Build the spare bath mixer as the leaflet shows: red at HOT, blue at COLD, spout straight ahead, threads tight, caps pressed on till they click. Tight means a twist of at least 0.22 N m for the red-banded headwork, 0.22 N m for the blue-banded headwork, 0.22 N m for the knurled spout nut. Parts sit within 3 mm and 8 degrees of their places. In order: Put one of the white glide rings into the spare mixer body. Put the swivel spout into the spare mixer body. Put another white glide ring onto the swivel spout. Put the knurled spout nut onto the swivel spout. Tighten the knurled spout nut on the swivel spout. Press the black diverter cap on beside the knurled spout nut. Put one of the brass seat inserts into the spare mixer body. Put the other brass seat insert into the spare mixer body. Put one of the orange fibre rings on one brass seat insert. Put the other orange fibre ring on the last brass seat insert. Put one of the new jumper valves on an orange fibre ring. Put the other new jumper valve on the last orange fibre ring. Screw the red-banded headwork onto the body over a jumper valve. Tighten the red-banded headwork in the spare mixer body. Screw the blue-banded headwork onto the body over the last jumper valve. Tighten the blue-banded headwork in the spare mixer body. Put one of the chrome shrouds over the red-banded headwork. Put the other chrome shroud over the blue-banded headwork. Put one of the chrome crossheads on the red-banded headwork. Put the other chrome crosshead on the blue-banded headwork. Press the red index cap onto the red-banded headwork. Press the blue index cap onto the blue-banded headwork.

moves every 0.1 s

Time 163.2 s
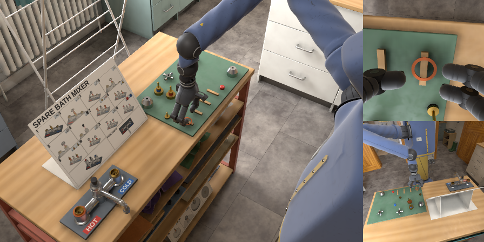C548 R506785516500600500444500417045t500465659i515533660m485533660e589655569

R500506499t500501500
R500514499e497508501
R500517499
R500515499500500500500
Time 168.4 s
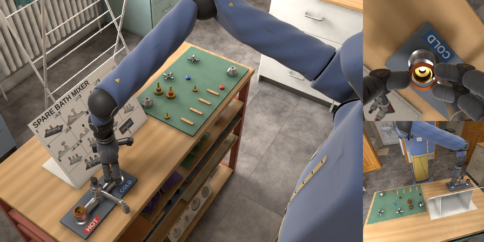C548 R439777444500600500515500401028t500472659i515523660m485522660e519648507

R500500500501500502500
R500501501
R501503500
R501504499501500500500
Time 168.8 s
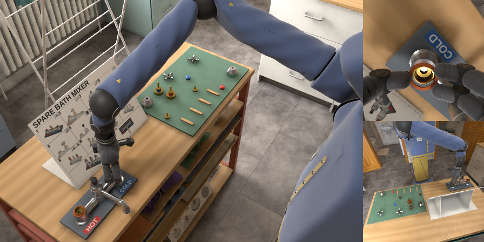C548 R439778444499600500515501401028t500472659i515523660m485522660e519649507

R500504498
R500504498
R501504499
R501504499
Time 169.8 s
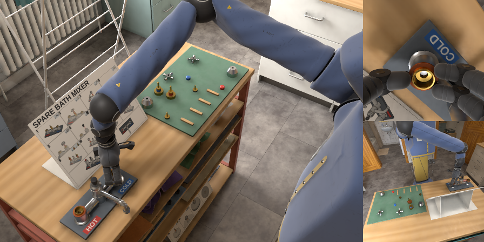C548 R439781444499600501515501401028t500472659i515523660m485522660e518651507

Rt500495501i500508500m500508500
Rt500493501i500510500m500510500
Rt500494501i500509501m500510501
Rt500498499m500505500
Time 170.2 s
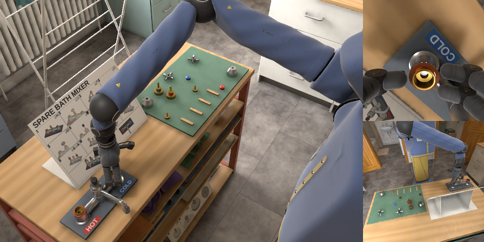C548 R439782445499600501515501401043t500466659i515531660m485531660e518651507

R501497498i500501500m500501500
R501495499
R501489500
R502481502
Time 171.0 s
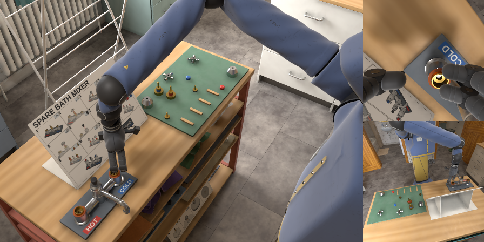C548 R445771455498600501515502401044t500466658i515533660m485533660e527643516

R531493554499500499500e535495543
R531497554e535497540
R531499554e536498538
R531500553e536500536
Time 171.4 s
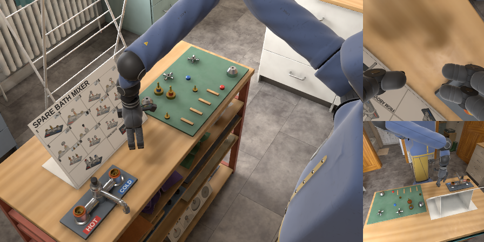C548 R458769478498600500515500401044t500466658i515533660m485533660e543640534

R531503554e536503535
R531505554500500499500e537505534
R531507554e538506532
R531509553e537508529
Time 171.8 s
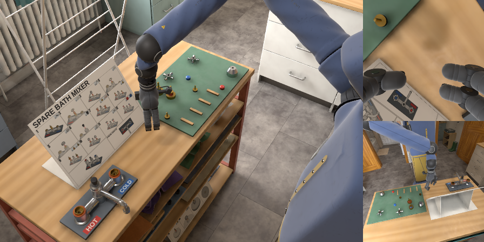C548 R471772502499600500515500401044t500466658i515533660m485533660e560641549

R529513550e533511526
R526517546500500499500e529516524
R520520535e523526523
R513520521e513529517
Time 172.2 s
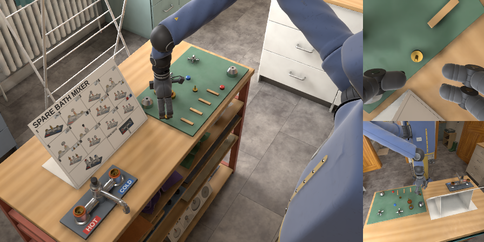C548 R482779521500600499515499401044t500466658i515533660m485533660e574647560

R506515508e504521509
R502506501e500510503
hold
hold
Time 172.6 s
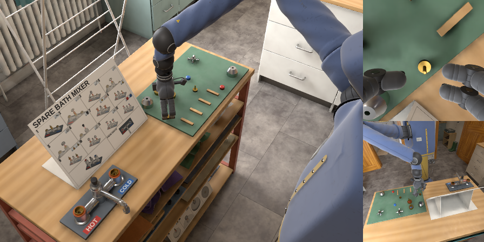C548 R484783524500600499515499401044t500466658i515533660m485533660e576652562

hold
R501508498t500506500i500495500m500495500
R501518498
R501522498i500495500m500495500
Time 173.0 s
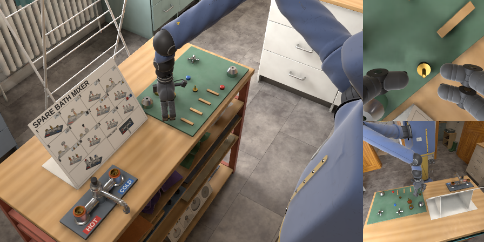C548 R484787524500600500515500401036t500471658i515529660m485529660e575654562

R500518498t500503500i500495500m500495500
R500510499i500496500m500496500
R501502499t500502500i500497500m500497500
Rt500499500i500499500m500499500
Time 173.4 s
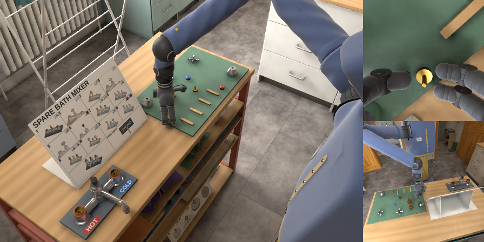C548 R484792524500600500515500401029t500473658i515524660m485524660e573658563

Rt500501499i500498499m500498499
Rt500504500i500495500m500495500
hold
Rt500504501i500496501m500496501
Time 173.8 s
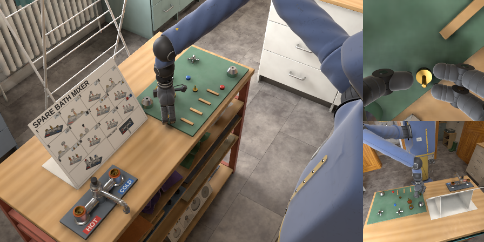C548 R484792523500600500515500401022t500476658i515521660m485521660e574658563

Rt500503500i500496500m500495500
Rt500503500i500495500m500495500
Rt500504500i500495500m500495500
Rt500504500i500495500m500495500
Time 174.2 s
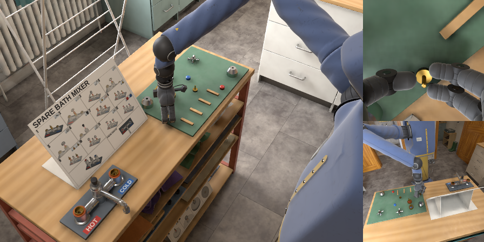C548 R484792523500600500515500401013t500480658i515516660m485515660e574658563

Rt500504500i500495500m500495500
Rt500499500i500499500m500499500
Rt500502498i500499498m500499498
Rt500504497i500498498m500497498
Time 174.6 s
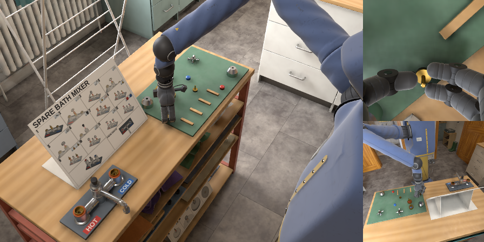C548 R484792523500600500515500401010t500481659i515514660m485513660e574657563

Rt500505497i500497498m500497498
R500497498
R500487497
R498475494e500486496
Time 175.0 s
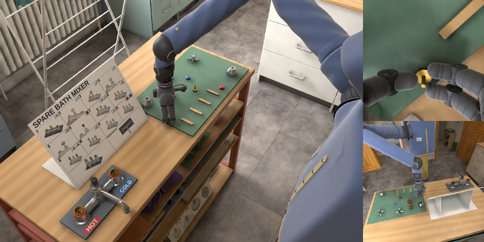C548 R484791523500600500515500401010t500481658i515514660m485514660e574657563

R491464483
R482459469
R475462457
R471466451e464484472
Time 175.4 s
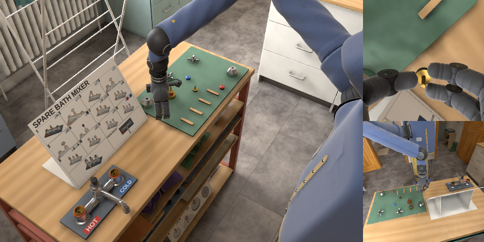C548 R477776512499600500515500401010t500481658i515514660m485514660e568648557

R469472447e461485468
R468474446e461488467
R469477446e462491466
R469478445500500500500e462492464
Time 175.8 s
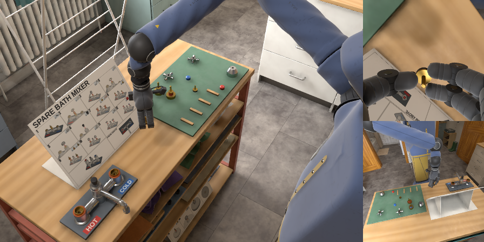C548 R464765490500600500515500401010t500481658i515514660m485514660e552642543

R468480445e462494462
R468482444e463496460
R468484444e464497458
R468486444e465499456
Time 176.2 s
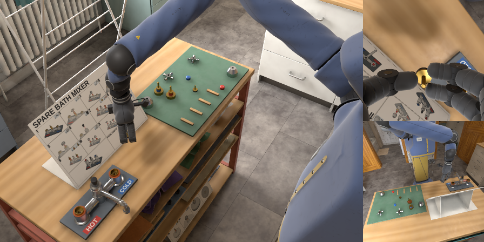C548 R450758468501600500515500401010t500481658i515514660m485514660e536638526

R467487444e465501454
R467490443e466503452
R466492442e467504448
R467495442e470498442
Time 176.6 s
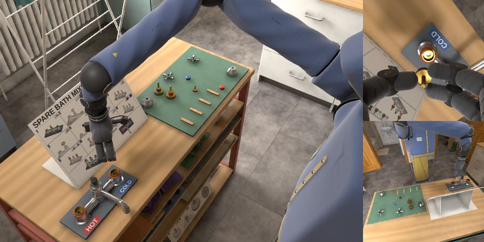C548 R436754444501600500515500401010t500481658i515514660m485514660e522638505

R467498443e473495437
R468502444e474503438
R469512445e473517441
R470522448
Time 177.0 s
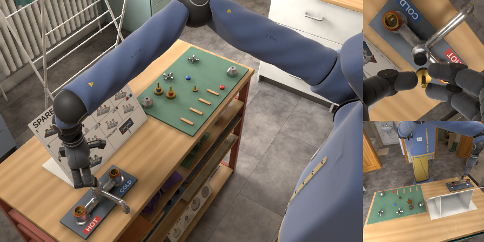C548 R422756421501600500515500401010t500481658i515514660m485514660e510639478

R476533459
R483541471e481541471
R492537485e487536487
R498528495
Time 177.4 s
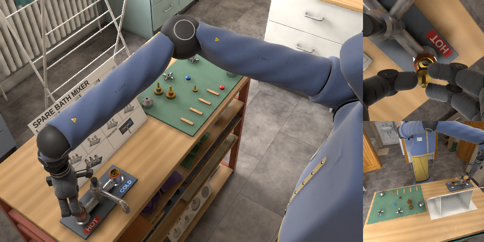C548 R413771407501600500515500401010t500481658i515514660m485514660e502653464

R501514500
R502504501
hold
hold
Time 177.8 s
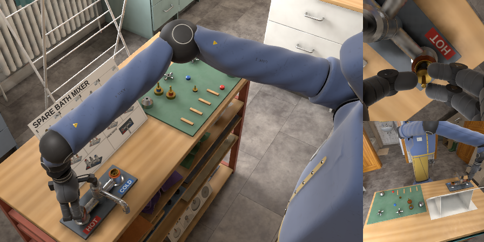C548 R413775407500600500515500401010t500481658i515514660m485514660e502655465

hold
hold
R501499501
R502499501
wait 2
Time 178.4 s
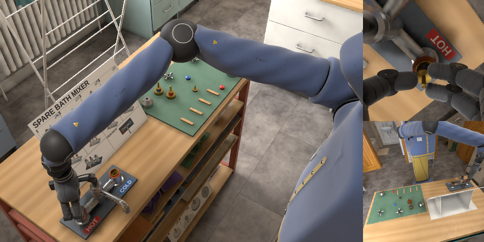C548 R413775408500600500515500401010t500481658i515514660m485514660e502655466

hold
R502499499
R504499498
R504500497
R503502498
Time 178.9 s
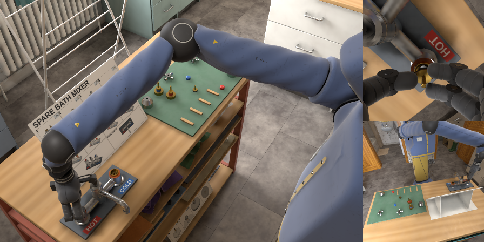C548 R414775407500600500515500401010t500481658i515514660m485514660e502655466

R502504499500501499500
R501504500
R500504500500500500500
R501504500
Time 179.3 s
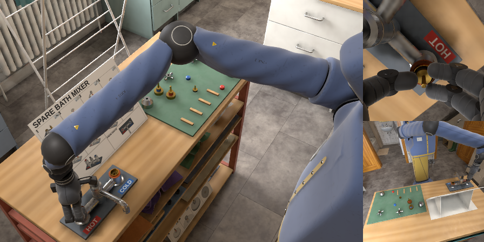C548 R414778407501600500514499401010t500481658i515514660m485514660e501657466

R502503499
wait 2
R501499500
hold
Rt500502499i500498499m500498499
